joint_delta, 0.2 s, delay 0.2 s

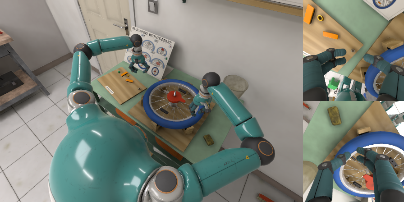R joints 101 55 -60 100 -85 100 108, 490 -124 156, -1 0 -100, -77 64 1, 13, tips 0 -16 146, 12 15 147, -12 14 147. L joints 97 83 -70 92 -80 90 -27, 523 358 140, 1 -2 -100, 51 -86 2, 38, tips 0 31 131, 12 -23 130, -12 -24 131. Torso joints 429. Base. Camera -11 -248 820, 46 42 -78, 68 -74 0

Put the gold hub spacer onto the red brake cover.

R500500500499500500500499t500500500i500500500m500500500 L421546484388503438708490t500493498i500502500m500503500 B500500500
